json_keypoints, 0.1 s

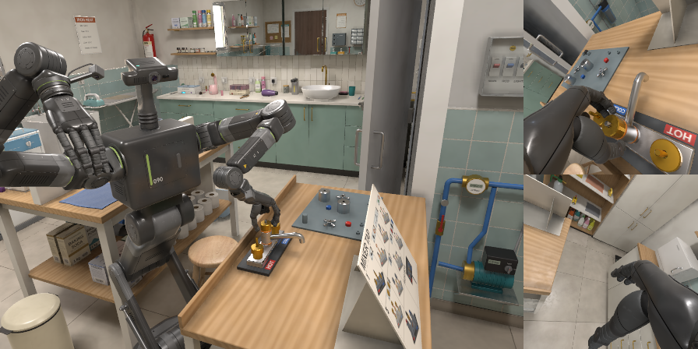R 369 -342 464, 0 0 -100, 100 0 0, 96, tips 15 -12 123, 21 106 124, 4 106 125, -13 107 122, -28 104 102. L 398 142 111, 1 5 -100, -29 -96 -5, 46, tips 16 -16 124, 24 -77 126, 6 -77 126, -10 -40 66, -21 -39 60. Base. Camera 1116 -592 703, -65 66 -37, 72 69 -4
{"right": {"points": [368.8, -342.4, 584.4, 310.5, -342.3, 464.5, 426.5, -342.2, 464.3], "thumb": [15.0, -12.0, 123.1], "index": [21.1, 105.6, 124.2], "middle": [4.0, 106.3, 125.3], "ring": [-12.5, 106.7, 121.6], "little": [-28.1, 104.4, 102.2]}, "left": {"points": [396.2, 136.4, 231.1, 388.1, 110.6, 109.6, 407.2, 173.3, 112.8], "thumb": [15.5, -16.3, 124.1], "index": [23.8, -76.8, 125.6], "middle": [6.4, -77.1, 125.8], "ring": [-10.2, -40.1, 65.9], "little": [-21.2, -38.7, 59.7]}, "base": [0.0, 0.0, 0.000]}

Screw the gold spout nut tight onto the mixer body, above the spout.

{"right": {"points": [368.8, -342.9, 584.2, 310.7, -342.9, 464.3, 426.7, -342.8, 464.2]}, "left": {"points": [396.4, 136.0, 231.4, 390.0, 116.1, 110.3, 405.7, 167.3, 112.9], "thumb": [14.5, -24.3, 125.1], "index": [23.8, -68.8, 125.6], "middle": [6.4, -68.1, 125.8], "ring": [-10.4, -40.4, 65.8], "little": [-20.9, -38.6, 59.7]}}
